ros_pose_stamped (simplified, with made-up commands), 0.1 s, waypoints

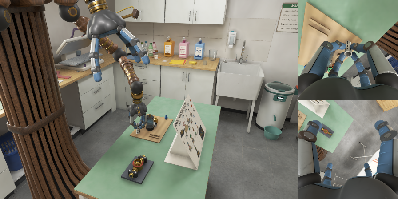R 713 -291 647, 34 -3 -94, -16 -99 -3, 195, tips 0 -110 179, 109 0 179, 0 109 179, -109 0 179. L 545 207 74, -1 0 -100, -23 -97 0, 28, tips 0 23 179, 25 0 179, 0 -24 179, -25 0 179. Base. Camera 1048 -891 847, -32 84 -43, 94 35 0
right_pose: {position: {x: 0.7131, y: -0.2905, z: 0.6472}, orientation: {x: 0.982, y: -0.081, z: 0.172, w: 0.000}}
right_gripper: {position: 0.1954}
right_thumb: {thumb_x: 0.0000, thumb_y: -0.1096, thumb_z: 0.1789}
right_index: {index_x: 0.1094, index_y: 0.0000, index_z: 0.1790}
right_middle: {middle_x: 0.0000, middle_y: 0.1094, middle_z: 0.1790}
right_ring: {ring_x: -0.1094, ring_y: 0.0000, ring_z: 0.1790}
left_pose: {position: {x: 0.5454, y: 0.2075, z: 0.0738}, orientation: {x: -0.993, y: 0.118, z: 0.004, w: 0.001}}
left_gripper: {position: 0.0278}
left_thumb: {thumb_x: 0.0000, thumb_y: 0.0233, thumb_z: 0.1792}
left_index: {index_x: 0.0246, index_y: 0.0000, index_z: 0.1792}
left_middle: {middle_x: -0.0002, middle_y: -0.0241, middle_z: 0.1789}
left_ring: {ring_x: -0.0246, ring_y: 0.0001, ring_z: 0.1792}
base: {forward: 0.0000, left: 0.0000, turn_left: 0.000}

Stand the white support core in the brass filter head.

right_pose: {position: {x: 0.7133, y: -0.2914, z: 0.6476}, orientation: {x: 0.982, y: -0.081, z: 0.172, w: 0.001}}
left_pose: {position: {x: 0.5453, y: 0.2077, z: 0.0736}, orientation: {x: -0.993, y: 0.118, z: 0.004, w: 0.001}}
left_gripper: {position: 0.0055}
left_thumb: {thumb_x: 0.0000, thumb_y: 0.0155, thumb_z: 0.1794}
left_index: {index_x: 0.0170, index_y: 0.0000, index_z: 0.1793}
left_middle: {middle_x: -0.0002, middle_y: -0.0174, middle_z: 0.1790}
left_ring: {ring_x: -0.0170, ring_y: 0.0001, ring_z: 0.1793}
base: {forward: -0.0005, left: 0.0003, turn_left: 0.000}
